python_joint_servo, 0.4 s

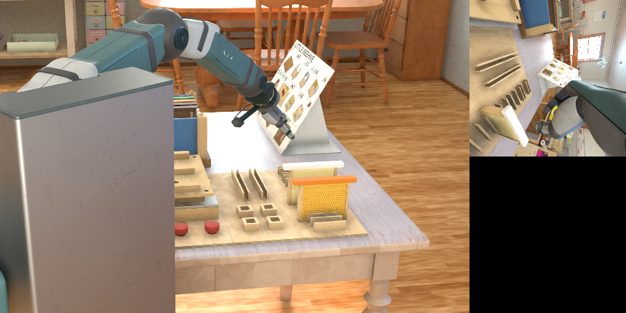R joints 77 68 53 6 -55, 229 -799 207, -38 -53 -76, 81 -59 0, 11, tips 15 29 124, 15 65 125, 6 44 74. Torso joints 716. Base. Camera -859 490 804, 65 -66 -37, -71 -71 2
arm.servo_j([1.339, 1.194, 0.932, 0.096, -0.960])
arm.gripper.move(0.011)
arm.move_thumb(0.015, 0.029, 0.124)
arm.move_index(0.015, 0.065, 0.125)
arm.move_middle(0.006, 0.044, 0.074)
torso.move(0.716)
base.move(0.000, 0.000, 0.000)

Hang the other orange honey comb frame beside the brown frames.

arm.servo_j([1.338, 1.194, 0.931, 0.097, -0.960])
arm.move_thumb(0.015, 0.028, 0.124)
arm.move_index(0.015, 0.066, 0.125)
base.move(-0.092, -0.001, 0.015)
